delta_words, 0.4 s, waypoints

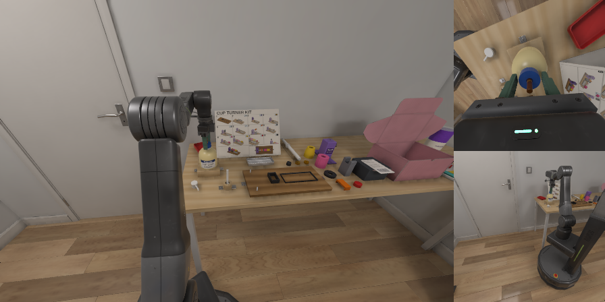R -102 372 686, 0 100 0, 13 0 99, 51. Head -34 31. Camera 1319, 0 51 86, 100 0 0

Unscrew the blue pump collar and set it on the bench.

R right 0 ccw 2 close 19
